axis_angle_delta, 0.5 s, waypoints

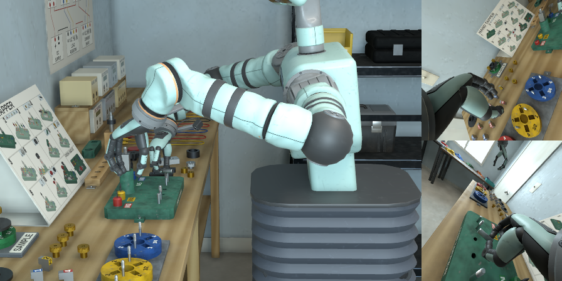R 412 -12 71, -5 27 -96, 38 90 23, 1, tips 15 28 90, 16 47 91, 5 37 54. L 402 449 224, 0 0 -100, -94 34 0, 24, tips 13 -22 104, 20 -58 105, 5 -58 105. Base. Camera 153 1704 617, 7 -96 -26, -100 -7 -1

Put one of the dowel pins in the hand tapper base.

right position: 0.0 0.0 0.8; rotation: 0.49 0.40 -0.77 21.4; gripper: 0.0; thumb: 0.1 0.3 -0.2; index: 0.1 -0.3 -0.1; middle: 0.0 -0.1 0.1
left position: 0.0 -3.2 0.0; rotation: 0.31 -0.25 0.92 0.4; gripper: 2.6; thumb: 0.0 0.1 0.0; index: 0.0 -0.1 0.1; middle: 0.0 -0.1 0.1
base: 0.0 0.0 0.0
